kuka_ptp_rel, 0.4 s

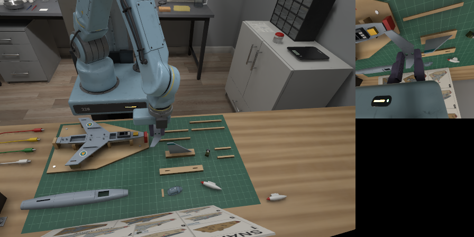R joints -36 30 -3 120 -6 35 21, 418 239 97, 0 0 -100, 0 100 0, 22. Torso joints 525. Base. Camera 852 205 583, -70 14 -70, 14 99 6

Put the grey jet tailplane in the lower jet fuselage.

PTP_REL {A1 12.64, A2 -5.68, A3 0.73, A4 10.70, A5 0.79, A6 -5.25, A7 -10.86}
GRIP(0.0)
